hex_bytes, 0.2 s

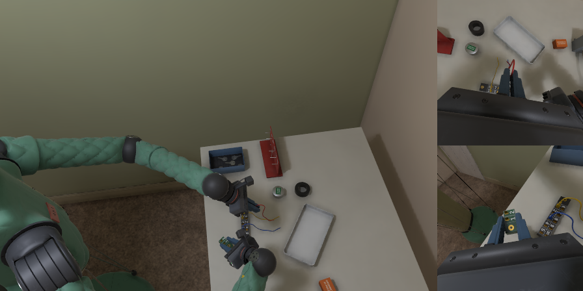R -92 1328 568, -58 58 57, 70 0 71, 24. L 20 1247 662, 62 79 1, 2 0 -100, 4. Camera 1426, -7 79 61, 100 9 0

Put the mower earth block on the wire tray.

7AC8B870C69081690CFFF81C852814800800800FFF
